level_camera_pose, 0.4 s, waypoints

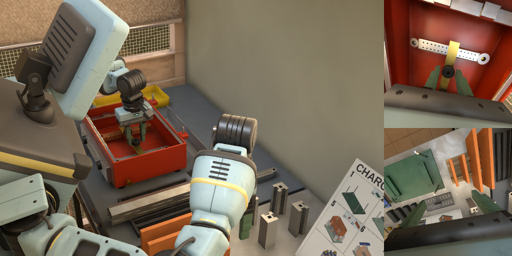R 88 701 777, 0 100 0, -37 0 93, 110. L -182 860 1318, 1 100 0, -89 1 -45, 36. Base. Camera 943, 0 53 85, 100 0 0
R522675444500600500463500593110 L455715580501600500411501455036 B500500500

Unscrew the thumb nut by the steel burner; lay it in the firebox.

L454714579500600500409500459041
